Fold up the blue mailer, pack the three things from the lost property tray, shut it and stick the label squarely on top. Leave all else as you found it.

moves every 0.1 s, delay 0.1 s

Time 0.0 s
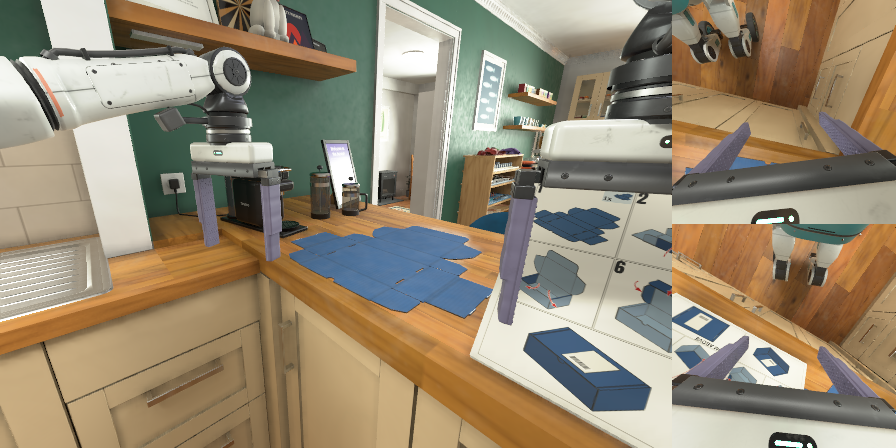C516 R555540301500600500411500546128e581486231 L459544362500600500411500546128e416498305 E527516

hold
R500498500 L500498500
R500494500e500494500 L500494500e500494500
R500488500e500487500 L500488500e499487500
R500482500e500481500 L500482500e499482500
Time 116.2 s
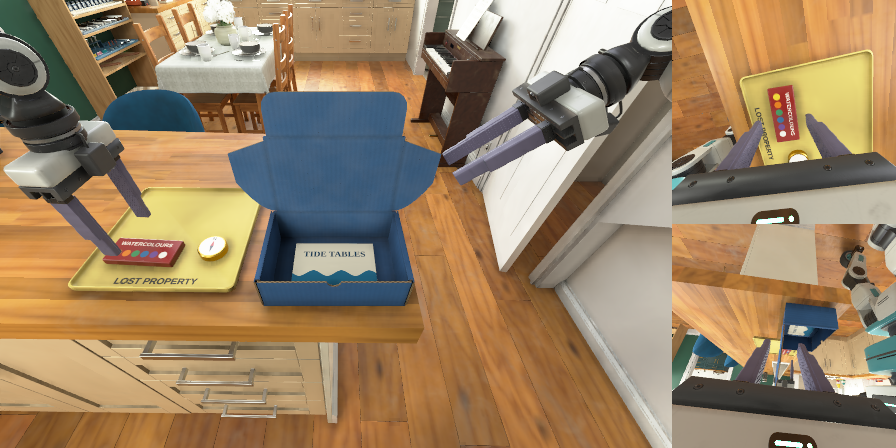C545 R546564348424564499499497400050e614545279 L407590336500600500507500600080e374526269 E500545

L495532504500499500500
L496532503
L499523501
L500514500
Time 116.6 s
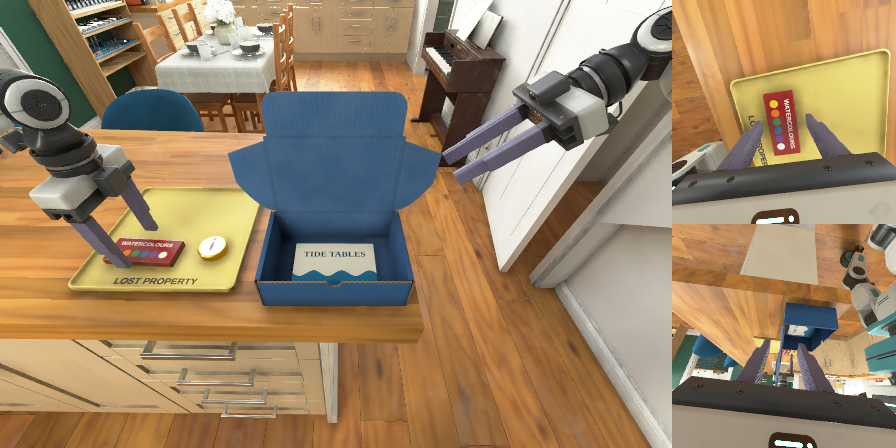C545 R546564348424564499499497400050e614545279 L406601337500600500506500600080e374530269 E500545

L500509500
hold
L500501500
L500500500500500500460
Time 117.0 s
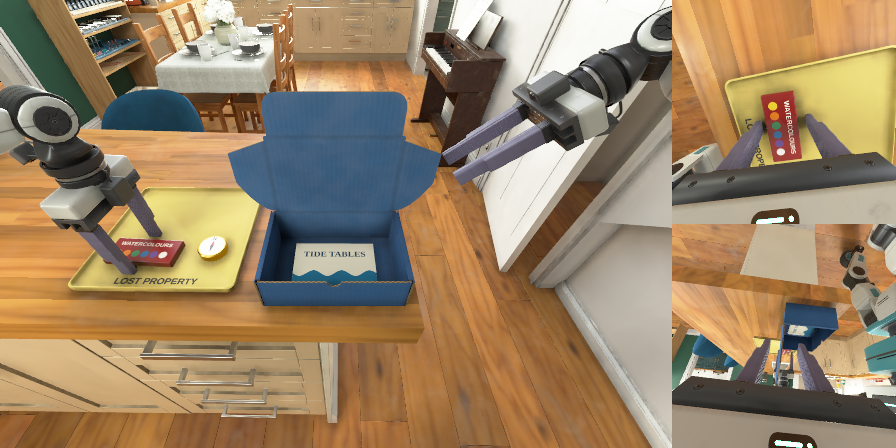C545 R546564348424564499499497400050e614545279 L406605337500600500506500600080e374531269 E500545

L500500500500500500460
L500500500500500500460
hold
L500499500500500500460
L500500500500500500490
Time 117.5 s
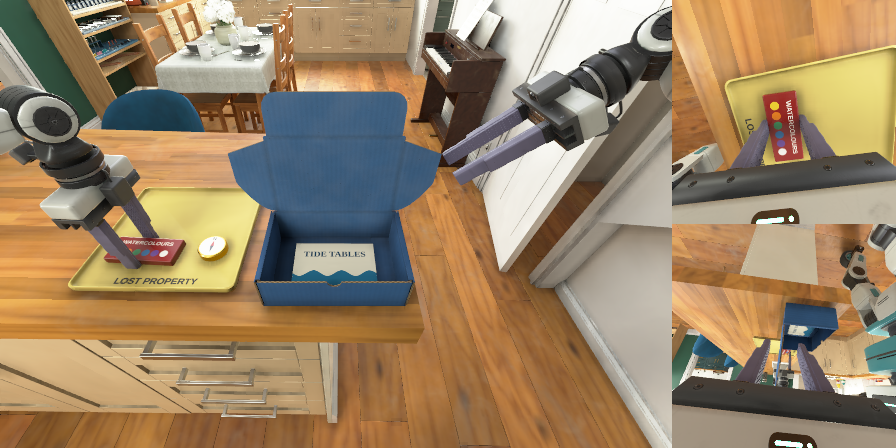C545 R546564348424564499499497400050e614545279 L406605337500600500506500600055e374531269 E500545

L500499500500500499490
L500496500500500500490
L501490500500500500500e501494501
L504472498e501488500
L508457495e501483498
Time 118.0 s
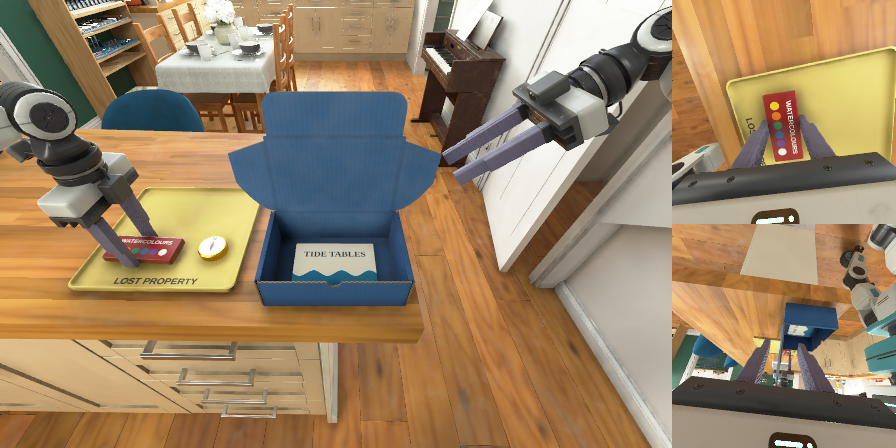C545 R546564348424564499499497400050e614545279 L406603337500600500506500600055e374531269 E500545

L516457489e501485498
L523466484
L530474480
L535479477499499500500
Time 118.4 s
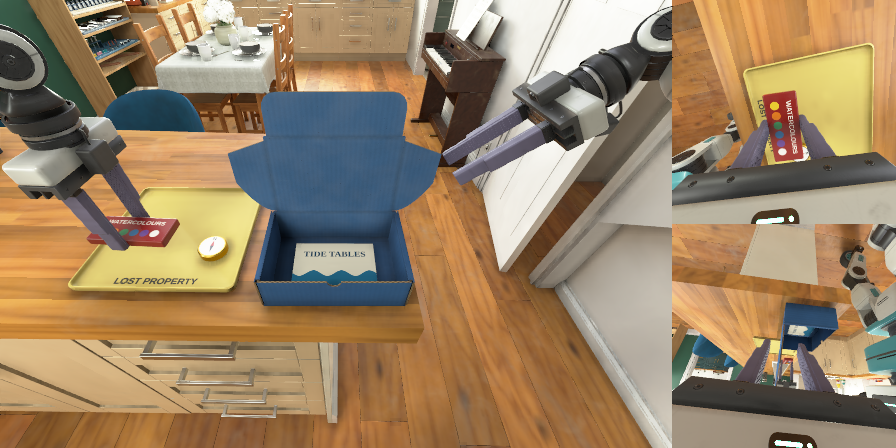C545 R546564348424564499499497400050e614545279 L412586333500600501506499600055e374524268 E500545

L540486475499497500500
L545493476499495499500
L547499483e513491515
L547501490499498499500e520488521
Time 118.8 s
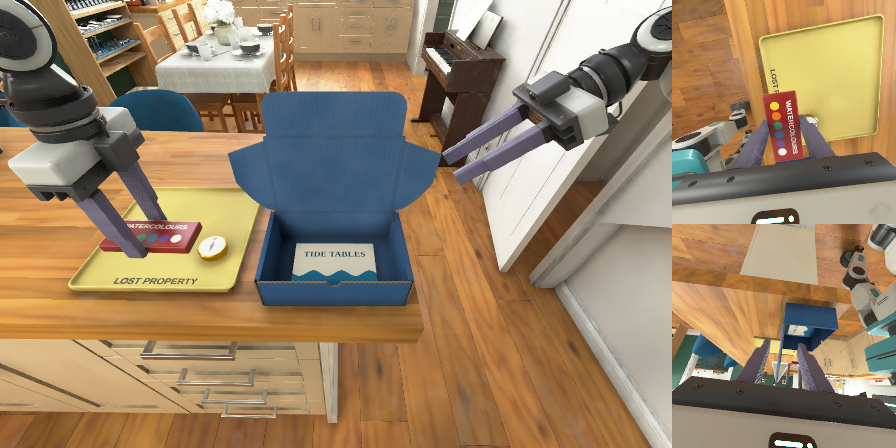C545 R546564348424564499499497400050e614545279 L430580322500600500502500600055e376521270 E500545

L549502497500499500500
L550502501
L551502503
L551503503
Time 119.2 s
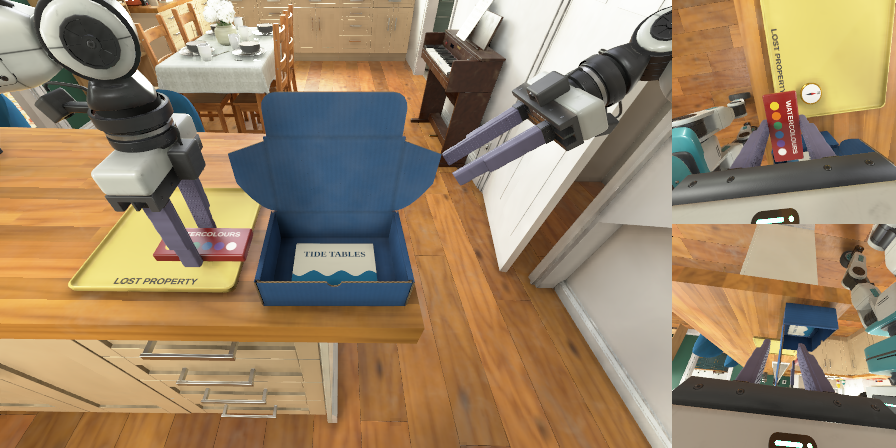C545 R546565348424564499499497400050e614545279 L451580320499600500501500600055e387517281 E500545

L552503503e537494524
L552502503e541493522
L551501502e541495519
L551502502e543498517
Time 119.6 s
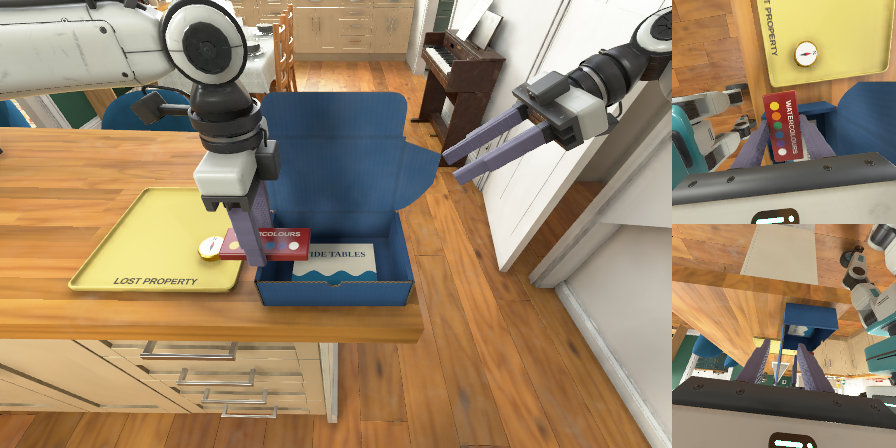C545 R546565348424565499499497400050e614545279 L473582321499600500500500600055e404515293 E500545

L551502503e545500515
L548502503e542500511
L530501501
hold
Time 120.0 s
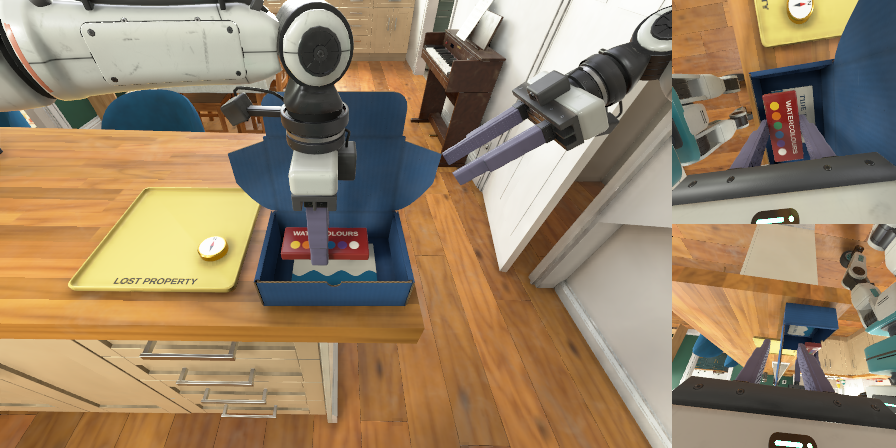C545 R546564348424564499499497400050e614545279 L495582322499600499501501600055e424514299 E500545

hold
L499499501500500499500
L500502501
L500512505
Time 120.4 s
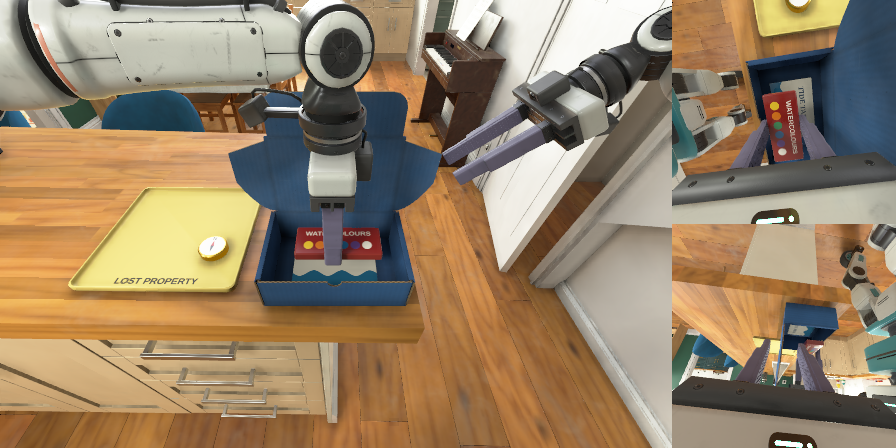C545 R546564348424564499499497400050e614545279 L498583322500600500501500600055e426514299 E500545

L500522508
L500525506
L500524503
L500524500
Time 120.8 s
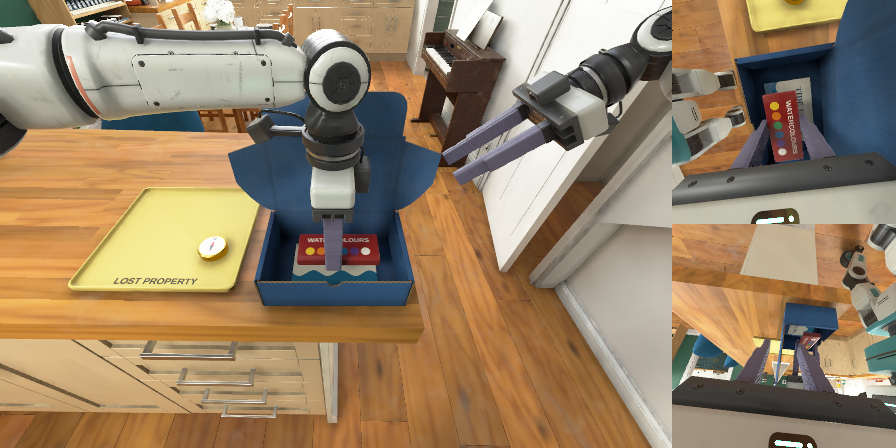C545 R546564348424564499499497400050e614545279 L498590324500600500501500600055e427519301 E500545

L500524500e501509502
L500519500
L500513500
L500507500500499500500
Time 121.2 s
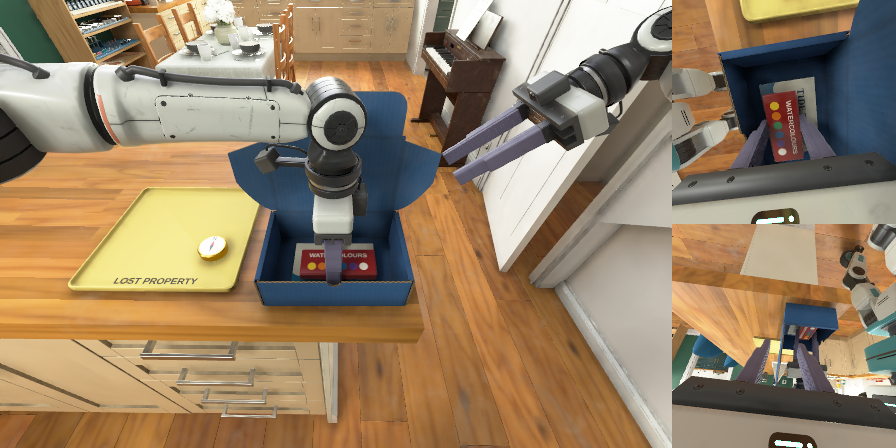C545 R546564348424564499499497400050e614545279 L498600325500600500501500600055e427523302 E500545

L500504500500499500510
L500502500500500500509
hold
hold
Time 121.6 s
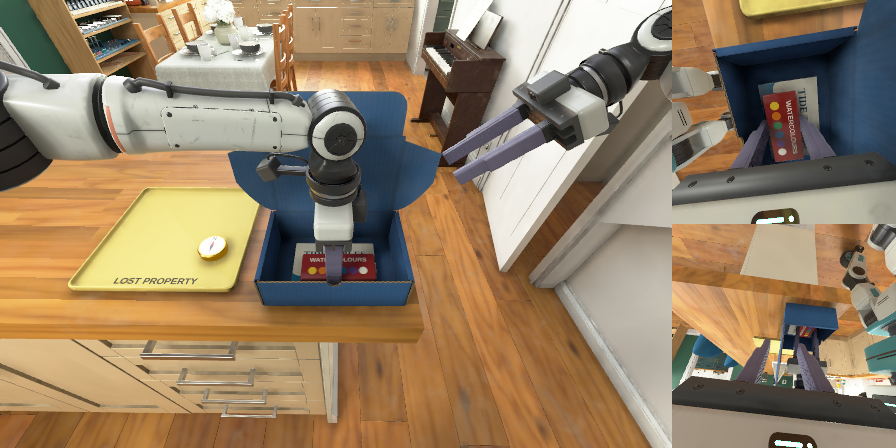C545 R546564348424564499499497400050e614545279 L498602325500600500500500600055e427524302 E500545

hold
hold
hold
hold
L500477500
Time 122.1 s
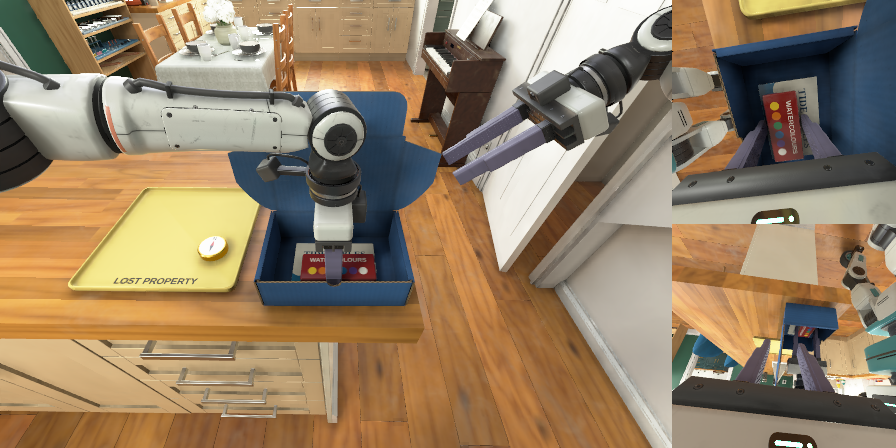C545 R546564348424564499499497400050e614545279 L498603325500600500500500600064e427524302 E500545

L499455499
L494448495e494473493
L487454492e487475491
L476469492e477484490
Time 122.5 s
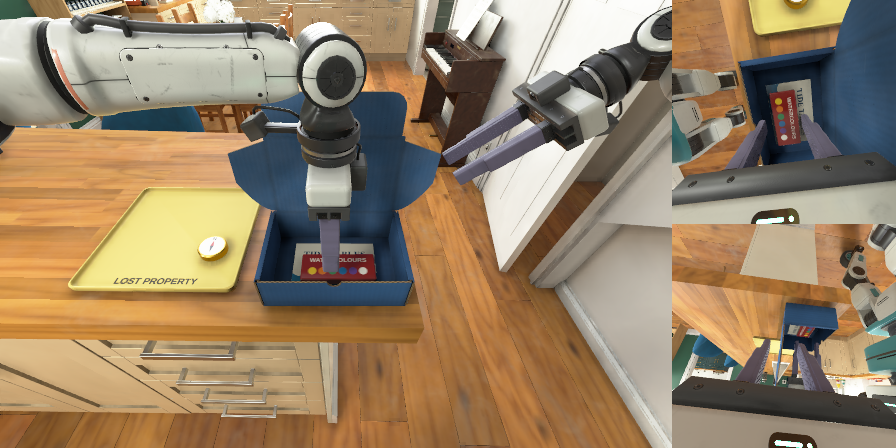C545 R546564348423564499499497400050e614545279 L496585323500600500500500600064e425517300 E500545

L465485494e468495490
L456495496e461499487
L451498496e458501484
L448500496e456503480
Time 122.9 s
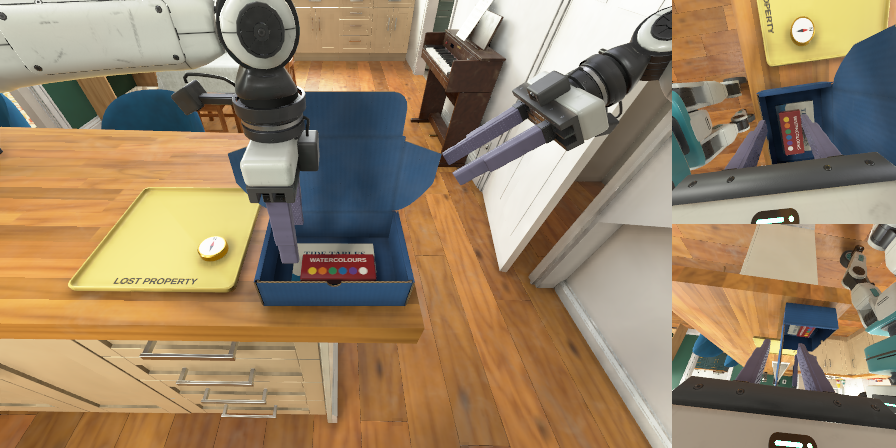C545 R546564348423564499499497400050e614545279 L480578321500600500500500600064e412513295 E500545

L447500496
L448501497
L449501498
L454503501
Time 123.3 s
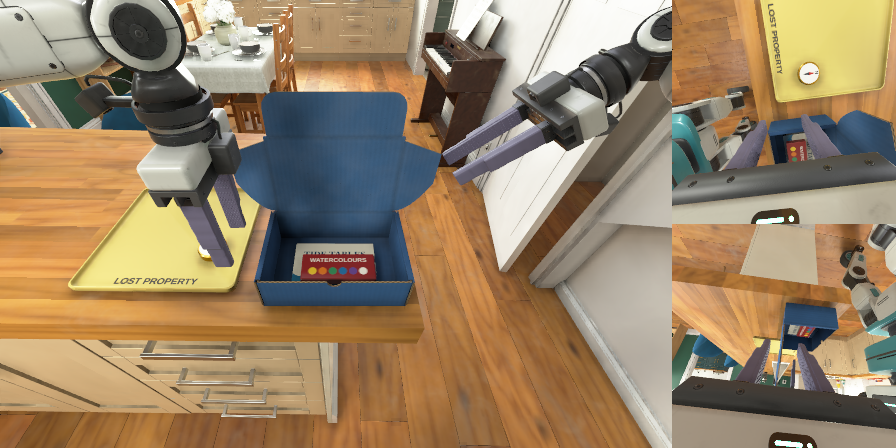C545 R546564348423564499499497400050e614545279 L457579320501600500500500600064e393515285 E500545

L461505506500500501514
L470511517e489506491
L477517528e499506501
L487522538e509508512
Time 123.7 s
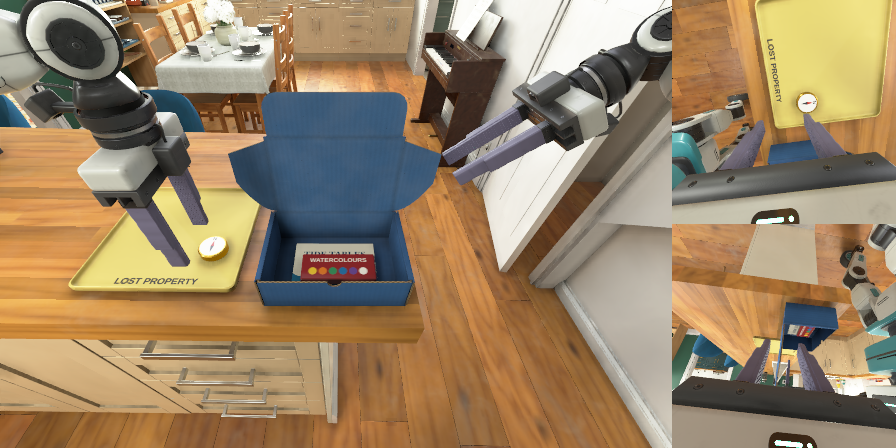C545 R546564348423564499499497400050e614545279 L441582325500600500500500600078e383520278 E500545

L496524541e516508518
L500516527e513506514
L501505510
L501500501501501500500
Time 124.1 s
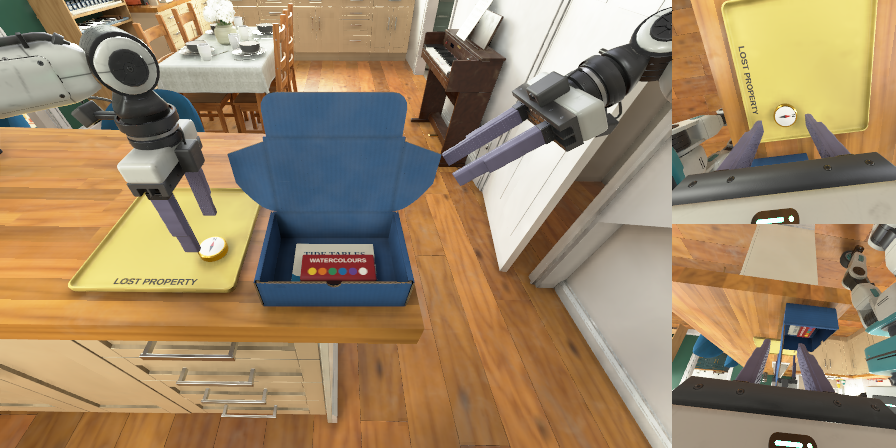C545 R546565348424564499499496400050e614545279 L439590338500600499500501600078e387523283 E500545

hold
hold
hold
L500499500
L500498500
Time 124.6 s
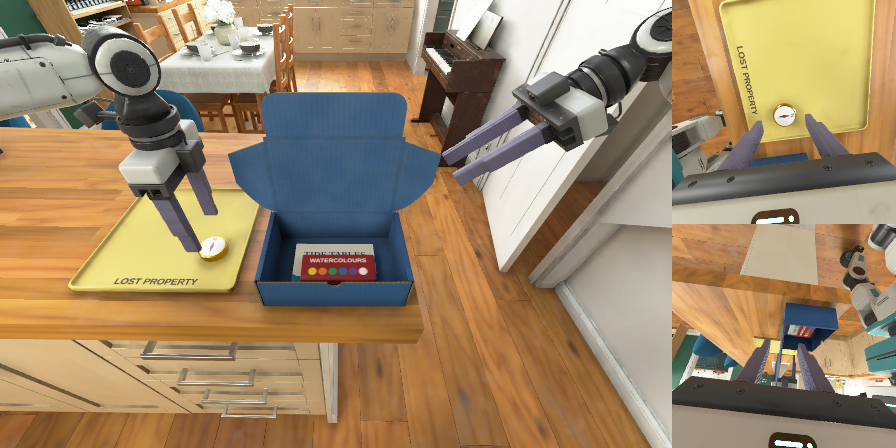C545 R546565348424564499499497400050e614545279 L439590338500600500501500600078e387523283 E500545

hold
hold
hold
L500517500
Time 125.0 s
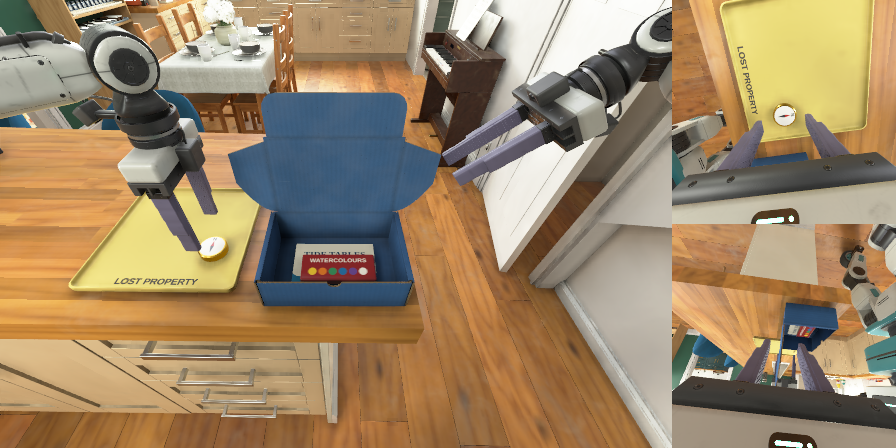C545 R546565348424564499499497400050e614545279 L439590338500600500501500600078e387523283 E500545

L499533500
L498533500
L499523500
L500515500
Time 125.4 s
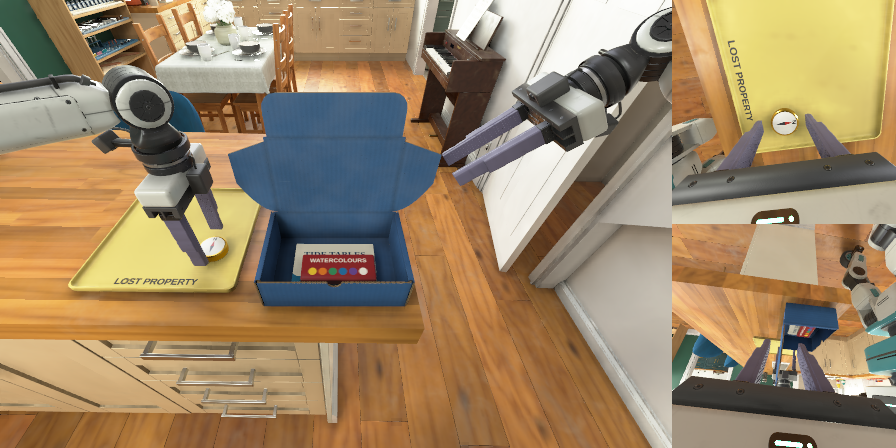C545 R546565348424564499499497400050e614545279 L439601338500600500501500600078e387528284 E500545

L500509500
L500504500
hold
hold
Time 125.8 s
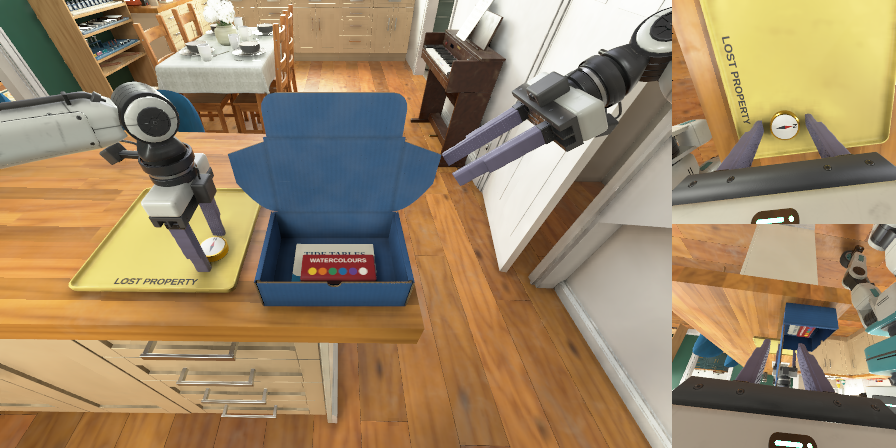C545 R546565348424564499499497400050e614545279 L439605338500600500501500600078e387530284 E500545

L500500500500500500460
L500500500500500500460
L500500500500500500460
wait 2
L500500500500500500460
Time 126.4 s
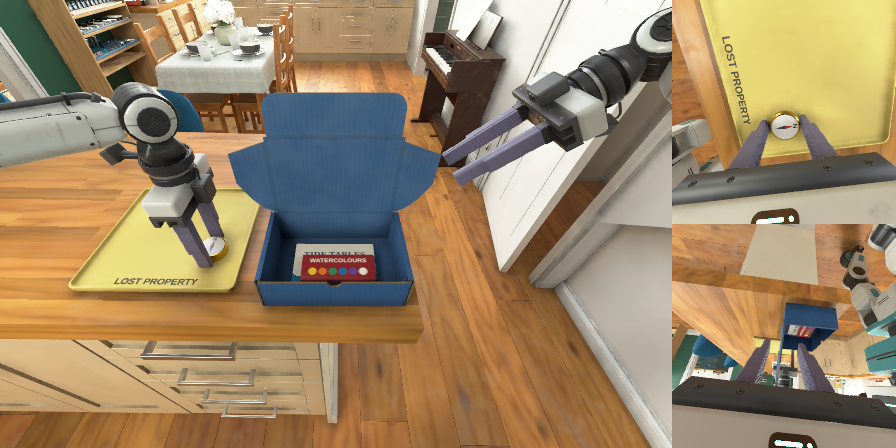C545 R546565348424564499499497400050e614545279 L439605338500600500501500600053e387530284 E500545

L500500500500500500490
L500500500500500500490
L500499500500500500490
L500496500
L501490500
L501474498e500487498
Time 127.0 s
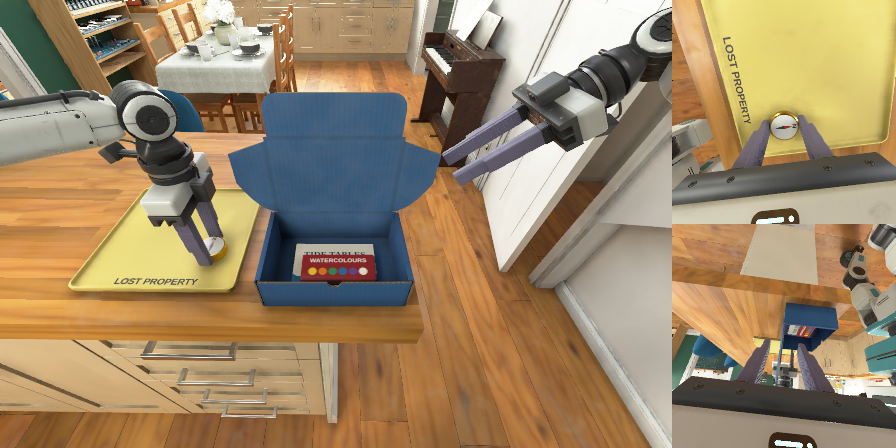C545 R546565348424564499499497400050e614545279 L439604338500600500501500600053e387529284 E500545

L500459495e499479495
L499456488
L500461479
L500470470
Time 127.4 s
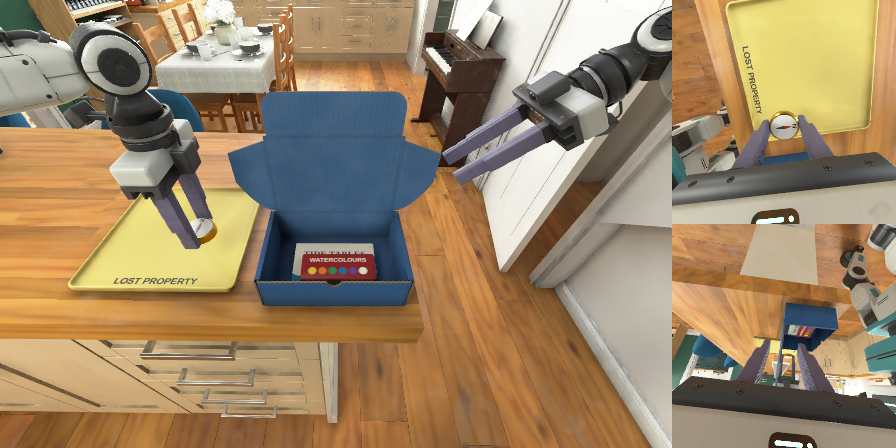C545 R546564348423564499499497400050e614545279 L439587334500600501501499600053e386522282 E500545

L502478465499499500500
L513489470
L527498480
L538502491e519492517
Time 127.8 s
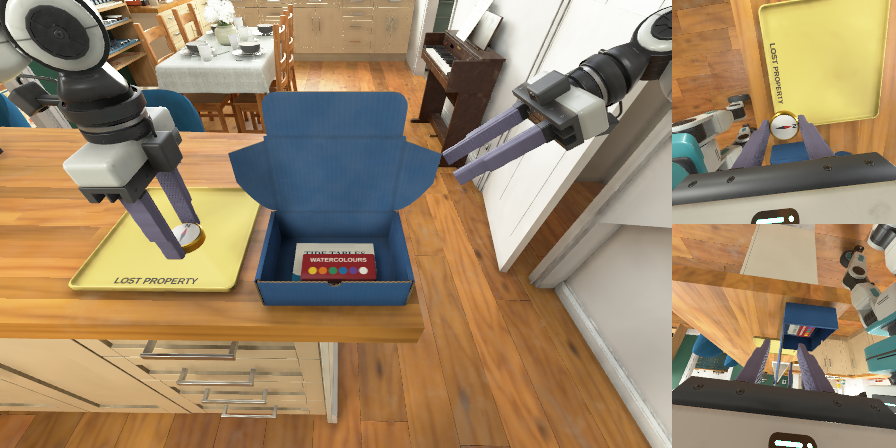C545 R546564348424564499499497400050e614545280 L443579321500600501500499600053e382519277 E500545

L543503499e526491522
L546502502e532493525
L548503502e534495524
L549503503e536495522
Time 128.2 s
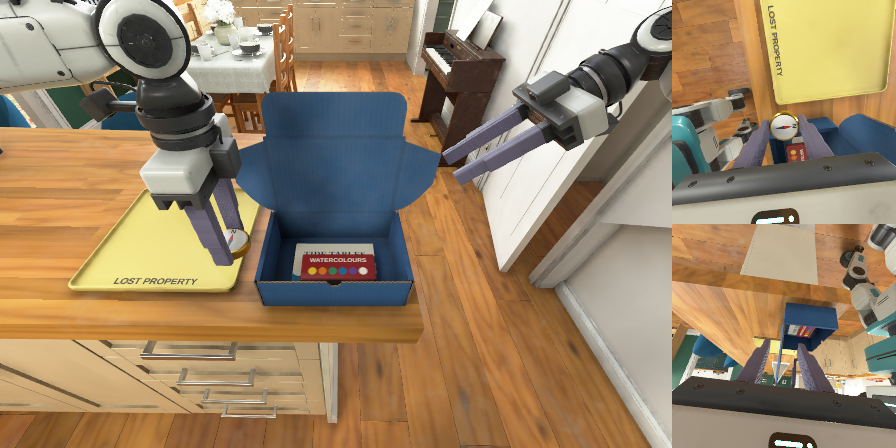C545 R546564348424564499499497400050e614545279 L462580320499600499500501600053e393516286 E500545

L548502503
L548502503
L548502503
L548502503
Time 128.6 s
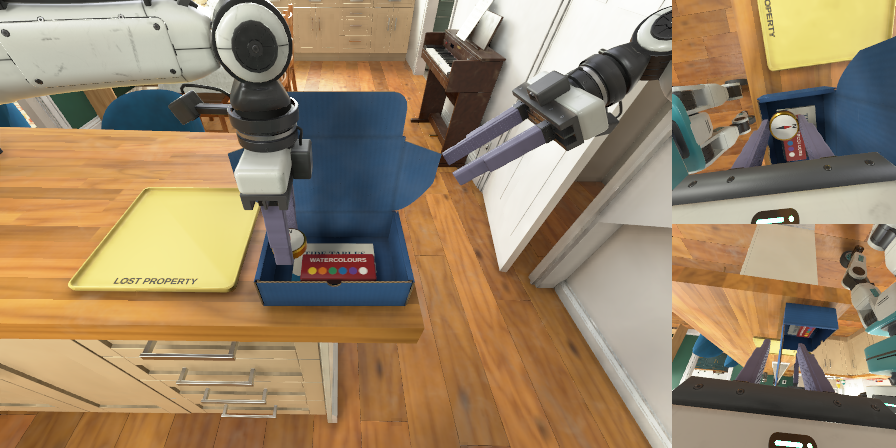C545 R546564348424565499499497400050e614545279 L483582321499600499500501600053e410514295 E500545

L545502503e540499510
L528501502e525496504
L509500501e507499501
Le498501500
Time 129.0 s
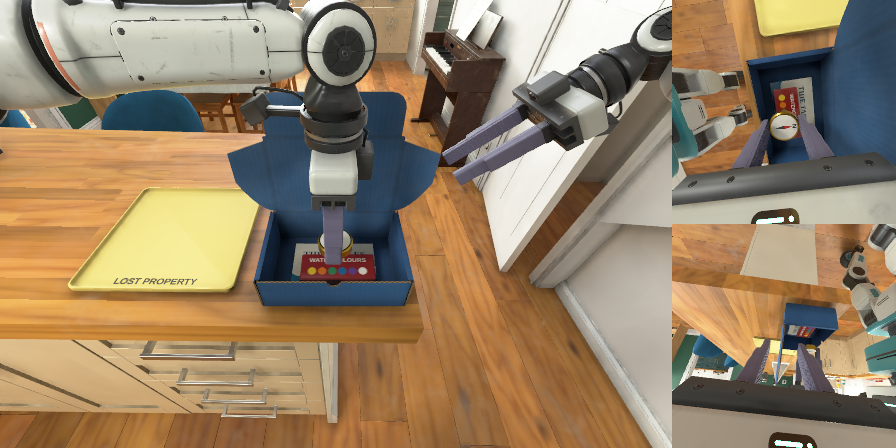C545 R546565348424564499499497400050e614545279 L498582322499600500500500600053e426514299 E500545

hold
L500500500
hold
L500500500
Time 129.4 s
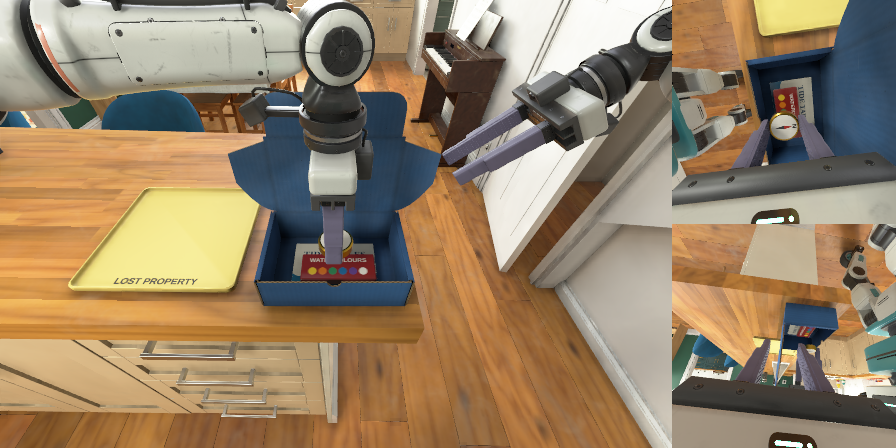C545 R546565348424564499499497400050e614545279 L498582322500600500500500600053e426514300 E500545

L500501500
hold
hold
hold
L500512505
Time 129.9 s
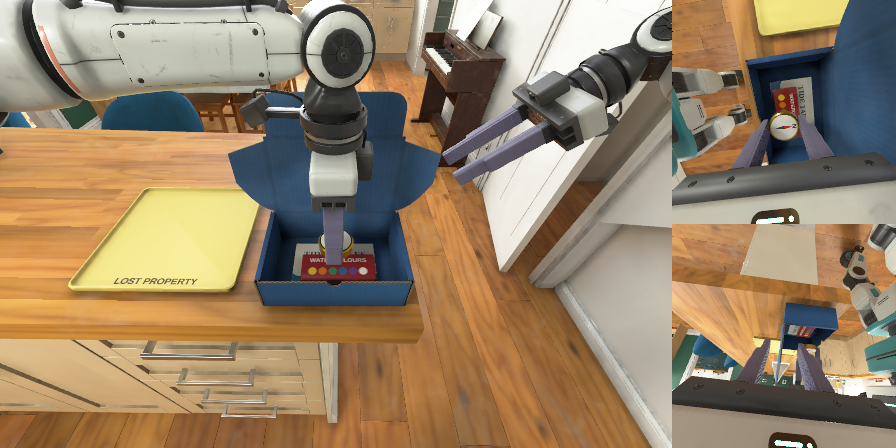C545 R546565348424564499499497400050e614545279 L498583322500600500500500600053e426514300 E500545

L500525508
L500531506
L500529503
L500521501e501508502
